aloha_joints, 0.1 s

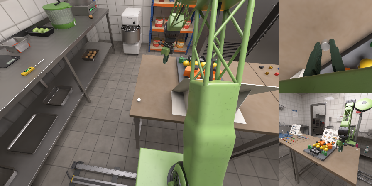R joints -8 33 106 0 41 -52, 806 107 82, 0 0 -100, 86 -50 0, 21. Torso joints 565. Base. Camera 16 205 622, 64 9 -77, 13 -99 0
[-0.141, 0.578, 1.844, 0.002, 0.722, -0.903, 0.20, 0.565, 0.000, 0.000, 0.000]

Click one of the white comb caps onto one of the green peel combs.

[-0.080, 0.594, 1.771, -0.004, 0.777, -0.960, 0.00, 0.565, 0.000, 0.000, 0.000]
